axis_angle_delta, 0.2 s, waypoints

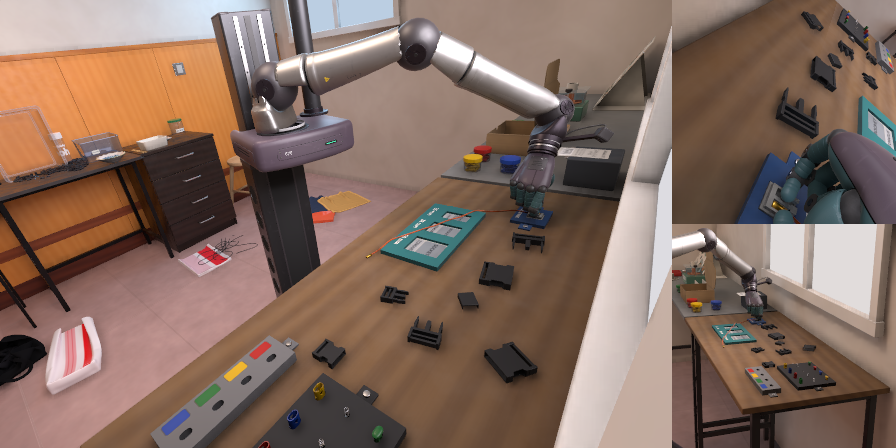R 529 393 8, 0 -1 -100, 34 -94 1, 2, tips 17 34 105, 19 56 107, 6 45 63, -10 43 56, -22 42 51. Base. Camera 927 -310 404, -80 39 -46, 50 86 -13

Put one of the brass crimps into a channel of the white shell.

position: 0.0 0.0 1.5; rotation: 0.98 -0.04 -0.18 0.2; gripper: 0.4; thumb: 0.0 0.0 0.0; index: -0.1 0.4 0.2; middle: 0.0 0.0 0.1; ring: 0.0 0.0 0.0; little: 0.0 0.0 0.0
base: 0.0 0.0 0.0
